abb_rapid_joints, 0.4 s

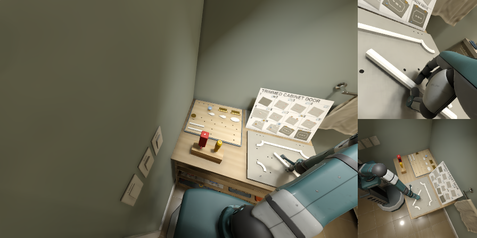R joints 44 49 115 -20 4, 453 -359 34, 3 3 -100, 67 -74 0, 3, tips 18 33 107, 19 58 108, 7 45 63. Torso joints 691. Base. Camera 13 194 837, 60 18 -78, 28 -96 0
MoveAbsJ [44.3,48.6,114.7,-20.4,4.3], vmax, fine, tool0;
g_MoveTo 3.1;
Set_thumb [17.8,33.0,106.7];
Set_index [18.7,57.5,108.2];
Set_middle [6.6,44.8,62.8];
Set_torso [691.0];
Set_base [0.0,0.0,0.0];

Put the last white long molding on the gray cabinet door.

MoveAbsJ [44.3,49.7,114.3,-21.1,4.2], vmax, fine, tool0;
g_MoveTo 0.6;
Set_thumb [17.9,38.0,103.5];
Set_index [19.9,51.2,104.7];
Set_middle [6.5,44.8,62.7];
